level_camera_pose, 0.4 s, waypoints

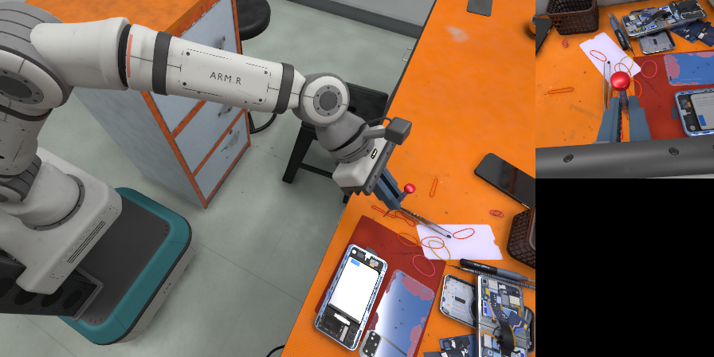R 215 437 194, 65 64 -42, -54 0 -84, 8. Camera 516, -1 88 47, 100 1 0
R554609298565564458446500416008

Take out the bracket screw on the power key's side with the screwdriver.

R554609298565564458446500416000
